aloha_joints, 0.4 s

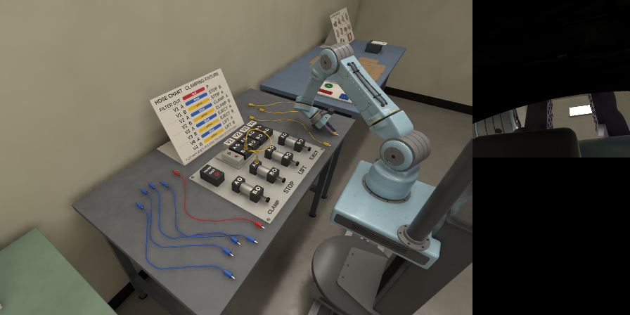R joints 21 56 -9 102 -47 91 -44, 357 -244 18, -85 -3 -53, 3 -100 0, 26. Torso joints 511. Base. Camera 110 875 747, 46 -61 -64, -81 -59 -1
[0.374, 0.969, -0.149, 1.772, -0.821, 1.588, -0.765, 0.35, 0.511, 0.000, 0.000, 0.000]

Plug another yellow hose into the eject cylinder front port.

[0.374, 0.970, -0.149, 1.771, -0.822, 1.589, -0.766, 0.01, 0.511, 0.000, 0.000, 0.000]
